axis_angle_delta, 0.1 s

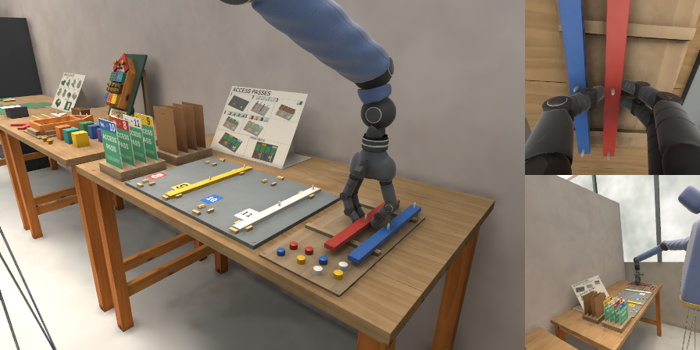R 856 -659 26, 0 0 -100, -8 100 0, 24, tips 0 -23 176, 15 23 178, -15 23 178. Base. Camera 112 -1090 444, 63 70 -35, 74 -67 -1

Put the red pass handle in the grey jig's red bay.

position: 0.0 0.6 2.6; gripper: 0.9; thumb: 0.0 0.8 -0.2; index: 0.0 -0.7 -0.2; middle: 0.0 -0.6 -0.2
base: 0.0 0.0 0.0
